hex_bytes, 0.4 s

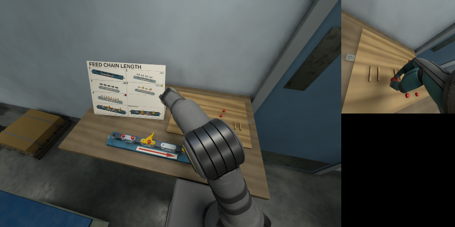R 77 552 458, 0 100 1, 81 0 59, 4, tips 13 28 104, 13 52 105, 5 38 53. Base. Head 13 50. Camera 1503, 0 77 64, 100 0 0

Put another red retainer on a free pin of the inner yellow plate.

86A3EC80C7F87E760AFFF800800800800800800800800800800800800800800
